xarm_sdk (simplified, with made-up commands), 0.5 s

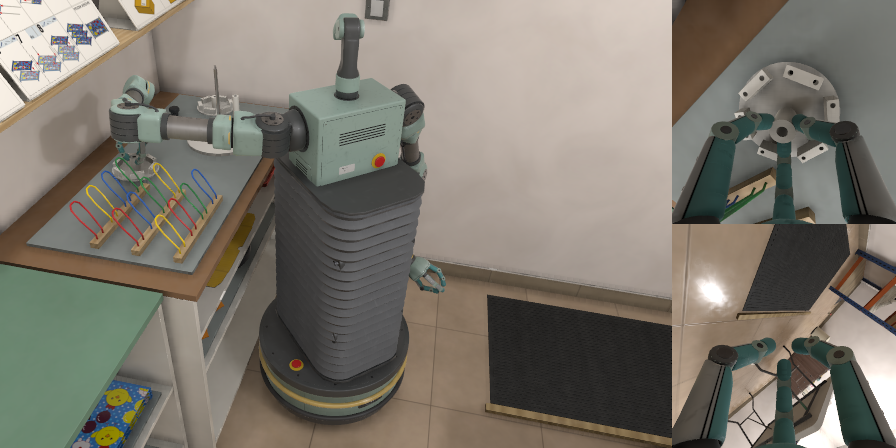R -90 -395 356, -62 -54 -57, -38 -42 82, 22, tips 0 -19 146, 16 10 147, -16 10 147. L 507 490 822, 10 18 -98, 64 -76 -7, 23, tips 0 19 146, 18 -11 146, -17 -9 146. Base. Camera -1172 782 1781, 67 -43 -60, -51 -86 5
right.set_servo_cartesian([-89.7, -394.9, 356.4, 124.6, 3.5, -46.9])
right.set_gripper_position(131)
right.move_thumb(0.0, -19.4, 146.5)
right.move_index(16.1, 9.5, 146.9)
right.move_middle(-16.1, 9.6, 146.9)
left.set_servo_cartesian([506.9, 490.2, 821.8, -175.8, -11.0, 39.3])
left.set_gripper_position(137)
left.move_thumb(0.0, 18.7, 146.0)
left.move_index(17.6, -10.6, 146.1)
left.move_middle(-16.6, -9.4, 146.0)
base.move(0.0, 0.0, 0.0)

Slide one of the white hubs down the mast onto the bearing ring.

right.set_servo_cartesian([-89.8, -395.0, 356.3, 124.7, 3.5, -46.9])
right.set_gripper_position(133)
right.move_thumb(0.0, -19.3, 146.4)
right.move_index(16.8, 9.6, 146.8)
right.move_middle(-16.9, 9.7, 146.8)
left.set_servo_cartesian([508.3, 410.3, 920.3, -175.5, -9.5, 25.5])
left.set_gripper_position(50)
left.move_thumb(0.0, 4.4, 139.5)
left.move_index(-2.0, 1.0, 135.6)
left.move_middle(0.8, -0.2, 136.8)
base.move(0.0, 0.1, 0.0)
